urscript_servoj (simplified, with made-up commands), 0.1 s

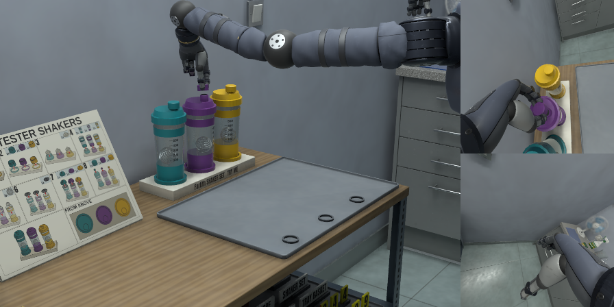R joints 100 19 -71 88 -116 98 -116, 590 -30 448, 0 0 -100, 100 0 0, 96, tips 15 -12 123, 21 106 124, 4 106 125, -13 107 122, -28 104 102. L joints 73 56 -21 29 63 -94 -52, 538 644 279, -19 -6 -98, -94 31 16, 23, tips 17 -27 124, 23 -64 126, 7 -65 125, -10 -43 56, -22 -42 51. Torso joints 780. Base. Camera -1439 1007 738, 93 -21 -31, -22 -98 0
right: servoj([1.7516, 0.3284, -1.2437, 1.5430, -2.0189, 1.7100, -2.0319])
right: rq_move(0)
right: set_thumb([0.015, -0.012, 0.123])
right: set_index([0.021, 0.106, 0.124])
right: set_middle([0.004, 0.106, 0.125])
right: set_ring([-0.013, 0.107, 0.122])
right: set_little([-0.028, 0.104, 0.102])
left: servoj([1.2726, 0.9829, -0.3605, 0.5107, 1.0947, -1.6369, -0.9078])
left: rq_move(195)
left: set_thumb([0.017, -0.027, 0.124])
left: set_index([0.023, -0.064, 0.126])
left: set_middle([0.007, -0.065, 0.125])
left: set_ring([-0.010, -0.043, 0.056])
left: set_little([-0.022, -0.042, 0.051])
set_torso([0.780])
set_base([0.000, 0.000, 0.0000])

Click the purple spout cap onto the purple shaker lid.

right: servoj([1.7520, 0.3275, -1.2435, 1.5428, -2.0183, 1.7107, -2.0314])
left: servoj([1.2903, 0.9691, -0.3750, 0.4713, 1.0749, -1.6296, -0.9194])
left: rq_move(236)
left: set_thumb([0.020, -0.060, 0.111])
left: set_index([0.021, -0.046, 0.119])
left: set_middle([0.006, -0.049, 0.118])
set_base([0.000, 0.000, 0.0003])
